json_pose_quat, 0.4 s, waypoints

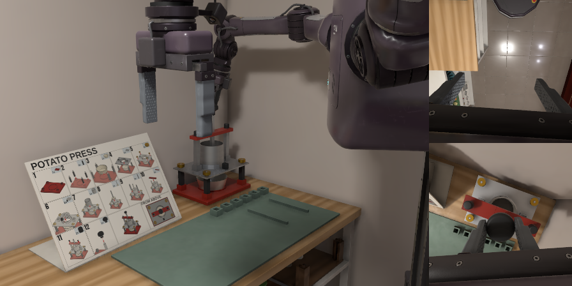R 473 -691 323, 24 -5 -97, -17 -99 0, 42. L 376 277 483, 0 0 -100, -78 62 0, 110. Base. Camera 232 876 615, 14 -96 -26, -99 -14 -1
{"right": {"position": [0.473, -0.691, 0.323], "rotation": [0.013, 0.989, -0.083, 0.124], "gripper": 0.042}, "left": {"position": [0.376, 0.277, 0.483], "rotation": [0.001, -0.434, 0.901, 0.000], "gripper": 0.110}, "base": [0.000, 0.000, 0.000]}

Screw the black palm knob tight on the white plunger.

{"right": {"position": [0.474, -0.689, 0.321], "rotation": [0.055, 0.884, -0.453, 0.105], "gripper": 0.037}, "left": {"position": [0.378, 0.277, 0.482]}}
